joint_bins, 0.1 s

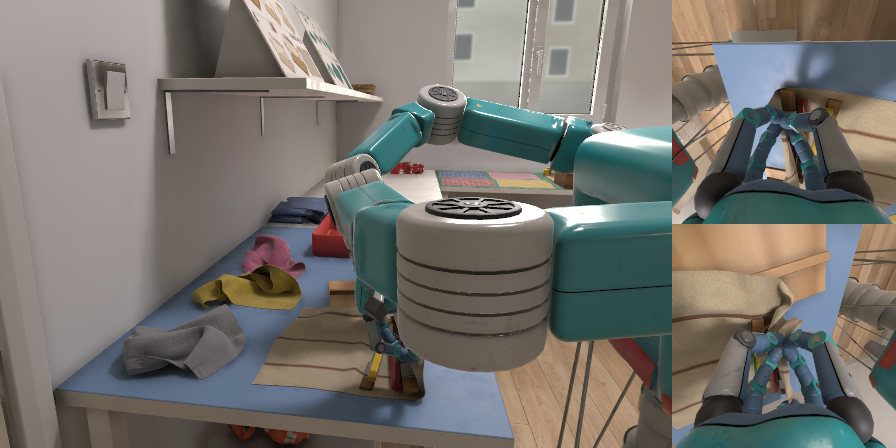R joints 108 33 -100 84 130 -78 -75, 421 -64 62, -38 1 -92, -65 70 28, 1, tips 0 -10 120, 6 0 118, 0 4 117, -7 0 119. L joints 86 40 -72 96 -75 94 119, 405 103 55, -32 0 -95, 67 71 -22, 0, tips 0 2 117, 7 0 120, 0 -10 121, -7 0 120. Torso joints 296. Base. Camera 398 663 371, 17 -95 -24, -98 -18 0

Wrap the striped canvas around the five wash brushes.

127 126 128 124 129 125 126 0 128 128 128 128 128 128 128 128 128 128 128 128 128 127 128 124 129 130 125 0 128 128 128 128 128 128 128 128 128 128 128 128 128 128 128 128
